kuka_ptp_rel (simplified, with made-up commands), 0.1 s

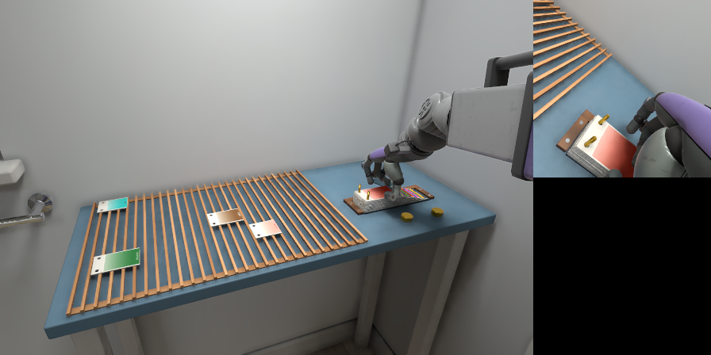R joints 24 75 141 22 -43 -36, 711 -231 36, 0 0 -100, 100 1 0, 25, tips 16 17 106, 16 79 105, 7 36 87, -9 31 78, -18 32 70. Torso joints 692. Base. Camera 192 208 396, 84 -29 -45, -33 -94 -1

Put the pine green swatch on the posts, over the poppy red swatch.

PTP_REL {A1 -1.64, A2 0.33, A3 -8.6, A4 -1.33, A5 0.23, A6 2.35}
GRIP(25.8)
